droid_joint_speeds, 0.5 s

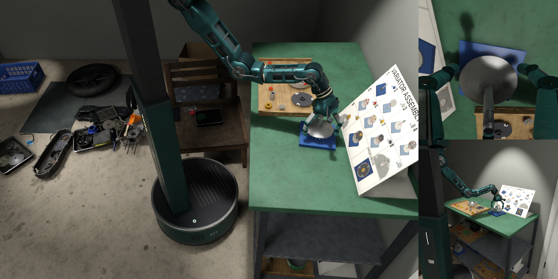R joints 46 33 69 -9 -63 -166, 446 -407 59, 0 0 -100, -51 86 0, 118, tips 0 -68 153, 59 34 153, -58 33 153. Torso joints 763. Base. Camera -290 -1075 964, 25 65 -72, 91 -42 -6

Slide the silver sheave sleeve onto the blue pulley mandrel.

[-0.01, 0.07, 0.40, 0.02, -0.47, -0.07, 0.37, 0.000, 0.027, 0.000, -0.023, -0.014, 0.000, 0.025, -0.014, 0.000, 0.000, 0.000, 0.000, 0.000]
